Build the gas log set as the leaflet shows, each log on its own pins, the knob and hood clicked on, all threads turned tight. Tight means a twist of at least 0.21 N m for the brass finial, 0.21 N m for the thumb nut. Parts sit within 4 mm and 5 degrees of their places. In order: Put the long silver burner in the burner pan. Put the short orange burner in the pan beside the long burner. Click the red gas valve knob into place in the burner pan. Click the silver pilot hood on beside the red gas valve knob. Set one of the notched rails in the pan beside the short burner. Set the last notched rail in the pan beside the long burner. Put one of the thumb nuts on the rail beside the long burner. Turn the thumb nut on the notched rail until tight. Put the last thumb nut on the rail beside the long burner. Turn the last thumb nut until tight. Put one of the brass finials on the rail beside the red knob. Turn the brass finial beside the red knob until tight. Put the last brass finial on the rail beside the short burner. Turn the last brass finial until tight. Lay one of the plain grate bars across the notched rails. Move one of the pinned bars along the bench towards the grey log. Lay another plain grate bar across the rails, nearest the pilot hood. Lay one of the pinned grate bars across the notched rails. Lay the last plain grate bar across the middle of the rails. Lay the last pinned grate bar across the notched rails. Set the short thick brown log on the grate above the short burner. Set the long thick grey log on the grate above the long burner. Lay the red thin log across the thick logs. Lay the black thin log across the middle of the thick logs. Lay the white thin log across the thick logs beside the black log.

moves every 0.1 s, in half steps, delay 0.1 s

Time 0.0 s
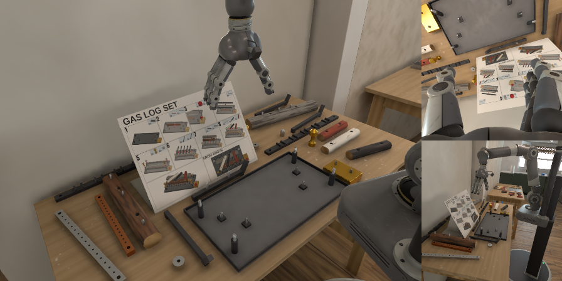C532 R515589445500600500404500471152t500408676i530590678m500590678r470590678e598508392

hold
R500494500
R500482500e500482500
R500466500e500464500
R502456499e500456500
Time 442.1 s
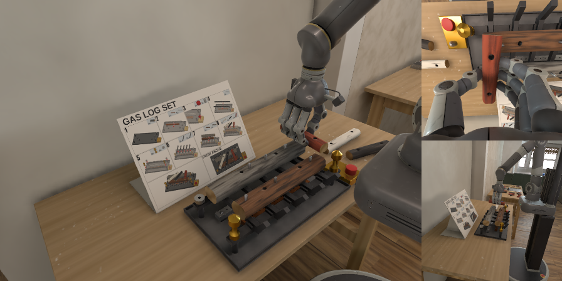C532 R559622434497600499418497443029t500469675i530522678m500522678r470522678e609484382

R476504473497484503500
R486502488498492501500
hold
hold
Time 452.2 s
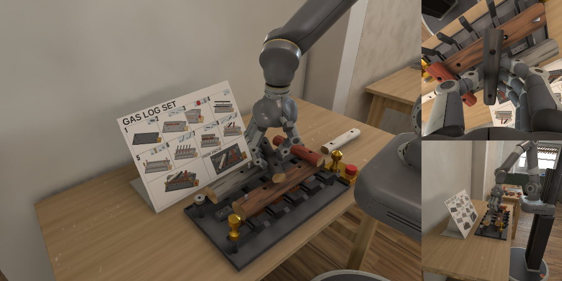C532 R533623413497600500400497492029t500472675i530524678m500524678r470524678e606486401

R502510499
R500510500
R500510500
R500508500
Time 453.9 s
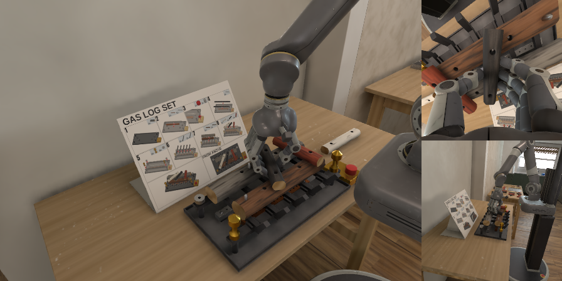C532 R533629414497600501400498493032t500470675i530526678m500526678r470526678e603488407

Rt500496500i500504500m500504500r500504500
hold
Rt500499500i500503500m500504500r500504500
R500490500i500503500
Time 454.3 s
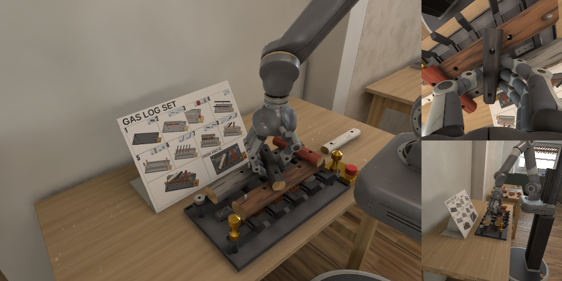C532 R533628414498600501400498493039t500467675i530529678m500529678r470529678e603488407

R500472500t500500501
R510458509500504500500
R524452521499508498500t500499500
R543464536499516498500t500498500i500502500m500502500r500502500
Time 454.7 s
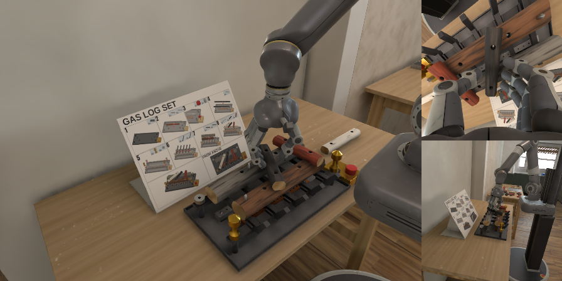C532 R535620416498600501400498496042t500467676i530532678m500531678r470531678e608485396

R566484555500524500500
R583496570500528500500i500501500r500501500
R591500579500532500500
R595500582500534500500
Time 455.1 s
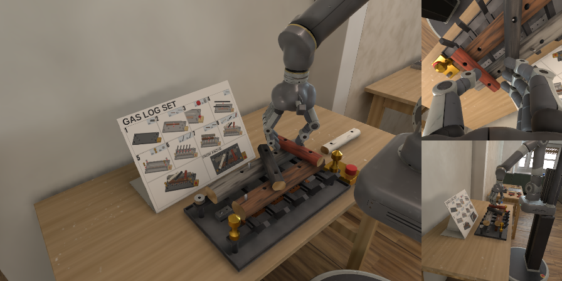C532 R552618431497600501401497517045t500465676i530533678m500533678r470533678e607484379

R596500581500534500500
R596506579500532500500
R594520580499532498500
R591534579501532497500
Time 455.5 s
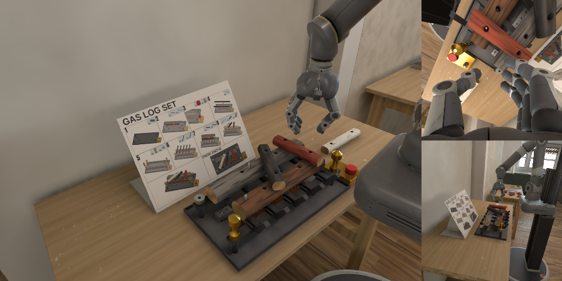C532 R573620449497600501409497541045t500465676i530533678m500533678r470533678e611483385

R588548576501532497500e555512596
R584558573502530499500e564520603
R583560574502528499500e559526597
R582560572502528499500e552532589
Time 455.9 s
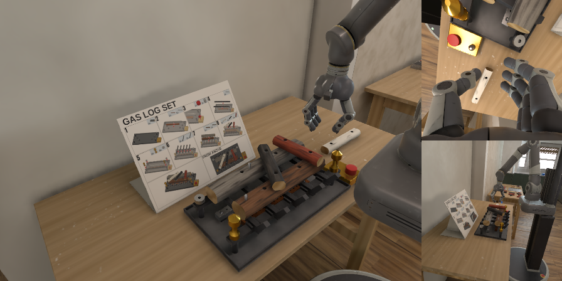C532 R593632466497600501421497561045t500465676i530533678m500533678r470533678e624488407

R581562570504530498500e546536585
R578560569504528498500e540538576
R572554565502526499500
R558544552502522499500
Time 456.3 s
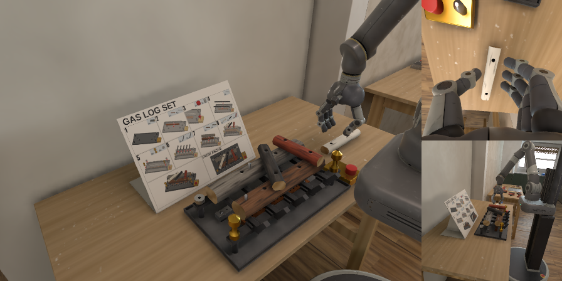C532 R610645480497600502436497577045t500465676i530533678m500533678r470533678e634496424

R539530536502514499500
R519516520501508497500
R508508508
R499502503
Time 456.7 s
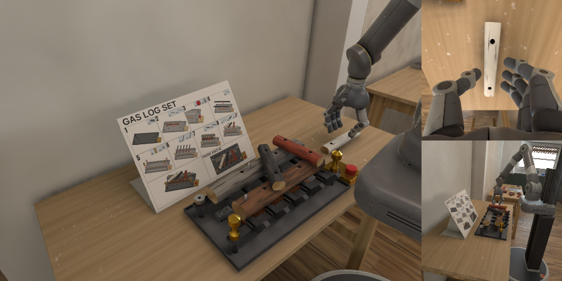C532 R616649486498600502442497582045t500465676i530533678m500533678r470533678e636500430

hold
hold
R499516498503498501500
R498534496
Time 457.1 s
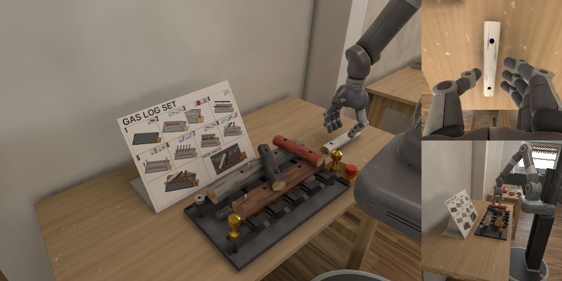C532 R616650486497600503442496581045t500465676i530533678m500533678r470533678e636500430

R498542496503498501500
R497540499
R499526498
R500510500t500505500i500496500m500495500r500496500
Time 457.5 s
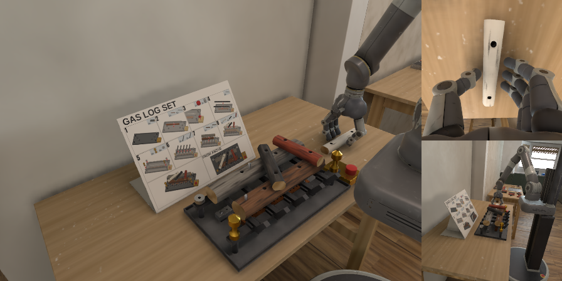C532 R615658485497600504441495581045t500465676i530533678m500533678r470533678e636504435

R500504500i500495500m500494500r500495500
Rt500505500r500495500
Rt500505500i500495500m500494500r500495500
Rt500501500i500495500m500494500r500495500
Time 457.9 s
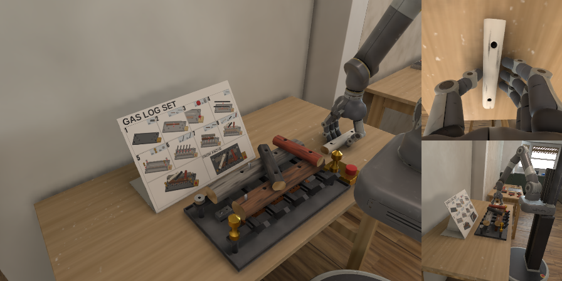C532 R616659485497600504441495581034t500470676i530528678m500527678r470528678e636504436

Rt500499500i500495500m500494500r500495500
Ri500501500m500500499r500495500
Rt500501500i500499500m500498500r500499500
Rt500511497i500496499m500495498r500497499
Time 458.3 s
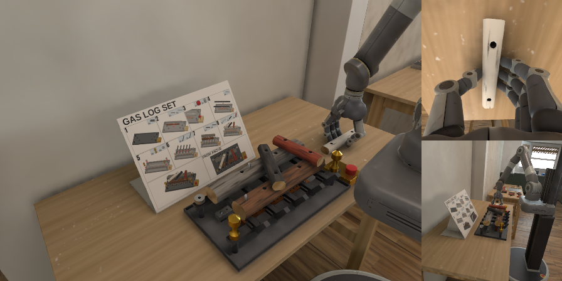C532 R615659485497600504441495581034t500468676i530526678m500525678r470524678e636504436

R499498498t500520493i500490497m500489497r500492497
R496488495t500526490i500487496m500486495r500488496
R487472490500498500500
R474454478500494500500r500488496
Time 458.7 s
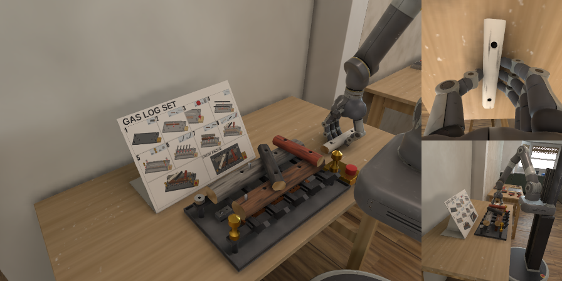C532 R614656484497600504440495580029t500471675i530525678m500524678r470524678e635502434

R462442466500490500500
R447428457500488500500
R437418448500486500500
R431412444500486500500
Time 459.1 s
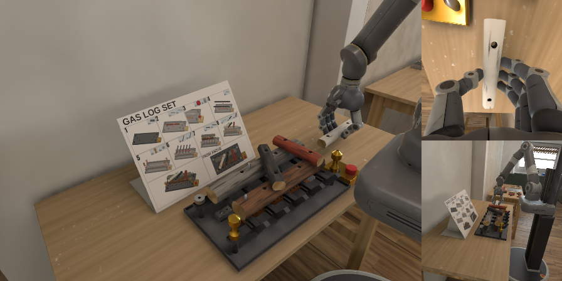C532 R603641475497600505433494574029t500471675i530525678m500524678r470523678e629492418

R429412443498484501500
R428414441498484501500
R425420438498484501500
R418438432496482502500
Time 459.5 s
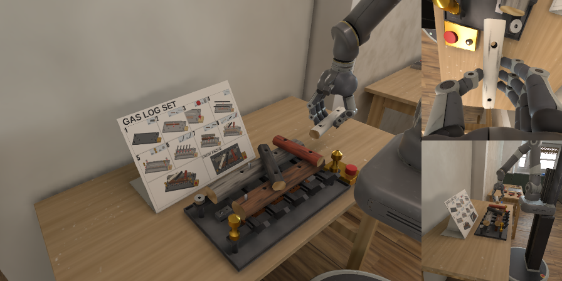C532 R587622461497600505425494566029t500471675i530525678m500524678r470523678e615484392

R410458429496480502500
R407480426498480501500e460500434
R402494421498478501500e474502452
R402498419498478501500e485504469
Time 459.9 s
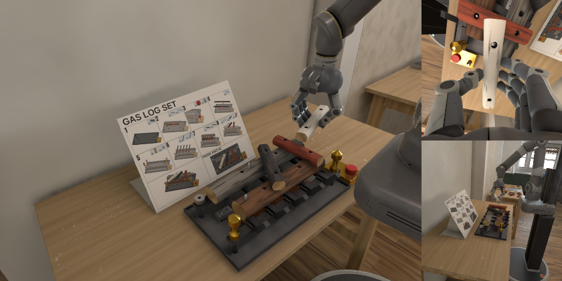C532 R567616445497600504416495553029t500471675i530525678m500524678r470523678e606484376

R402498419499478503500e495502483
R402500419499478503500e500500500
R402500421497480503500e504500524
R413498432497482503500
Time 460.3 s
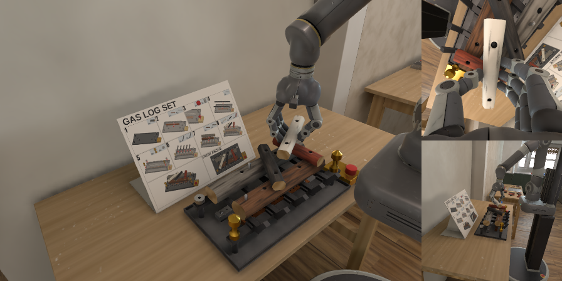C532 R546616427496600503408496539029t500471675i530525678m500524678r470523678e606484375

R424498441499484503500e521500589
R430500445498484501500e522506621
R427500444498484501500e503518627
R424502441499484503500e482526618
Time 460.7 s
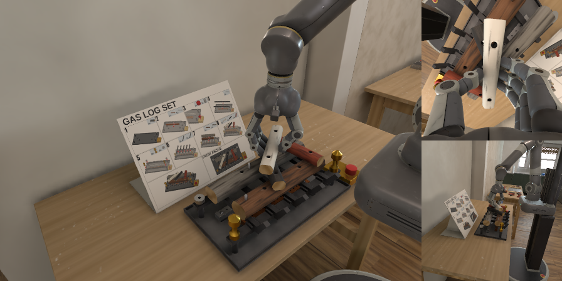C532 R530616414496600502404496527029t500471675i530525678m500524678r470523678e608485398

R430508445499484503500e463530593
R441518453499488503500e450528562
R457522464499490503500
R473522477
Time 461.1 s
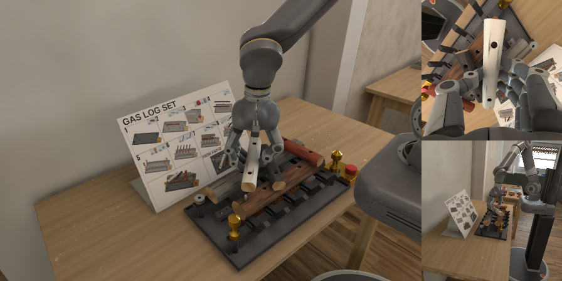C532 R517620403495600501402495518029t500471675i530525678m500524678r470523678e598491414

R487516490501498502500
hold
R499498498
hold
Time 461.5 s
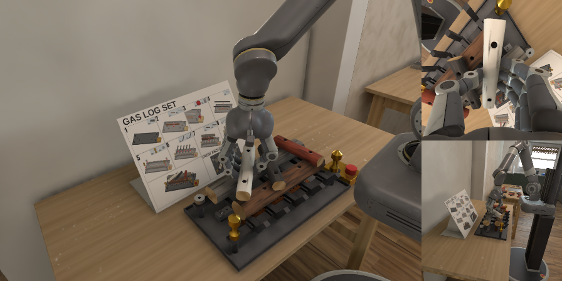C532 R515622401495600501402494517029t500471675i530525678m500524678r470523678e595493415

hold
R502502499500498500500
R504506498t500523492i500487496m500486495
R505508496498498501500
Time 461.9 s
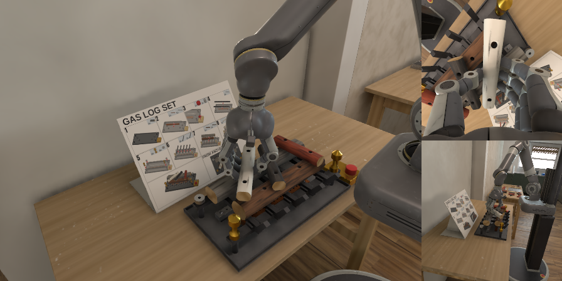C532 R515623401495600501401494516029t500471675i530525678m500524678r470523678e595493415

R503508497
R502508499
R502510499
R500510500
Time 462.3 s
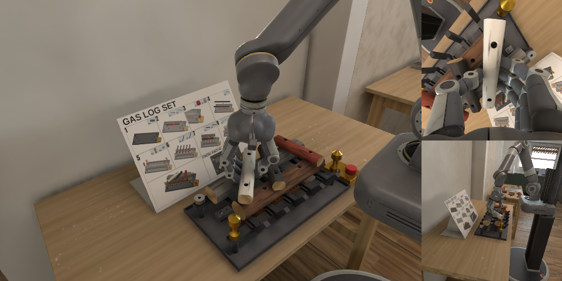C532 R516625401494600501401494515029t500471675i530525678m500524678r470523678e594493416

R500510500
R500510500
R500510500
R500510500
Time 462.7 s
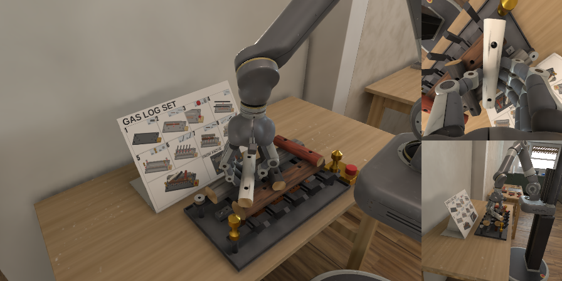C532 R515628401494600501401494515029t500471675i530525678m500524678r470523678e593494417

R500510500
R500506500
R500502500
hold
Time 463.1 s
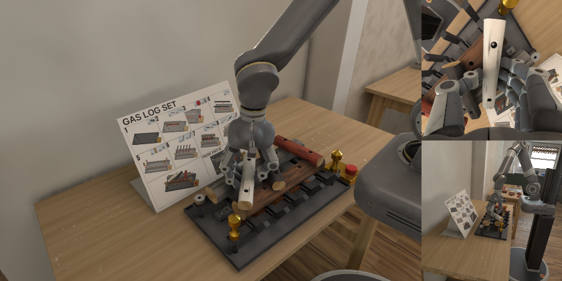C532 R515629401494600501401494515029t500471675i530524678m500524678r470523678e592495418

hold
R500500500500502500500t500512497i500494498m500493498r500494498
R500498500t500501500i500499500m500499500r500499500
Rt500499500i500502500m500502500r500502500
Rt500498500i500503500m500503500r500503500
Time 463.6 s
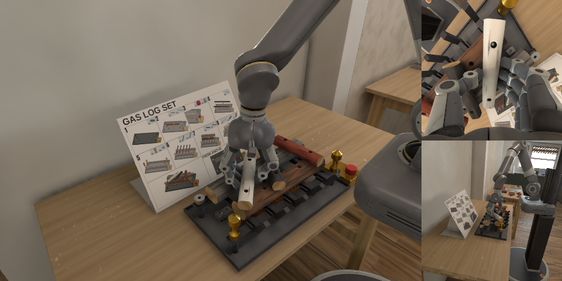C532 R515629401494600501401494516033t500469676i530526678m500526678r470525678e592495417

Rt500497500i500504500m500504500r500504500
Rt500496500i500504500r500504500
Ri500504500m500504500r500504500
R501492502t500499500r500504500
R500478500
R502458499
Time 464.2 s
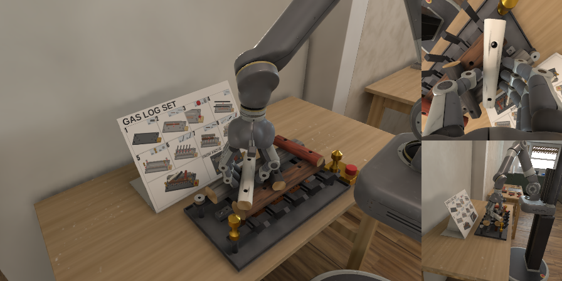C532 R515628401494600501401494516041t500466676i530531678m500530678r470530678e592494417

R504436500m500501500
R510430498499500498500t500493500i500507500m500508500r500507500e547478463
R517444495t500485500i500516500m500516500r500515500e540480460
R522458495498500496500t500482500i500518500m500518500r500518500e533478449
